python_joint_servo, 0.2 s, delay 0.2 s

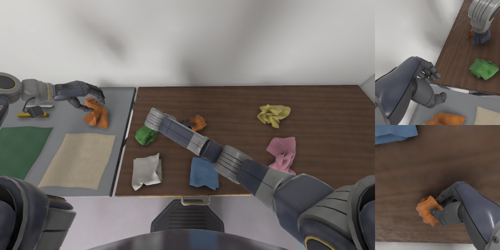R joints -26 41 -38 53 -10 -99 -73, 505 -25 843, 57 -76 -29, -17 24 -96, 2, tips 20 42 123, 20 61 126, 4 57 125, -12 51 122, -27 53 110. L joints 81 71 -81 79 113 -67 -63, 496 365 1000, 15 -19 -97, -61 76 -24, 36, tips 15 -21 124, 21 -72 125, 4 -72 125, -12 -72 122, -28 -74 109. Torso joints 623. Base. Head 0 57. Camera 103 3 1470, 54 0 -84, 0 -100 0
right.servo_j([-0.451, 0.721, -0.672, 0.925, -0.174, -1.723, -1.276])
right.gripper.move(0.002)
right.move_thumb(0.020, 0.042, 0.123)
right.move_index(0.020, 0.061, 0.126)
right.move_middle(0.004, 0.057, 0.125)
right.move_ring(-0.012, 0.051, 0.122)
right.move_little(-0.027, 0.053, 0.110)
left.servo_j([1.411, 1.241, -1.410, 1.378, 1.977, -1.175, -1.094])
left.gripper.move(0.036)
left.move_thumb(0.015, -0.021, 0.124)
left.move_index(0.021, -0.072, 0.125)
left.move_middle(0.004, -0.072, 0.125)
left.move_ring(-0.012, -0.072, 0.122)
left.move_little(-0.028, -0.074, 0.109)
torso.move(0.623)
base.move(0.000, 0.000, 0.000)
head.move(-0.001, 1.001)

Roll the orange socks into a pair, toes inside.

right.servo_j([-0.450, 0.718, -0.642, 0.953, -0.128, -1.724, -1.293])
right.gripper.move(0.000)
right.move_thumb(0.021, 0.076, 0.103)
right.move_index(0.020, 0.035, 0.115)
right.move_middle(0.005, 0.045, 0.119)
left.move_index(0.021, -0.071, 0.125)
left.move_ring(-0.012, -0.073, 0.122)
left.move_little(-0.027, -0.074, 0.109)
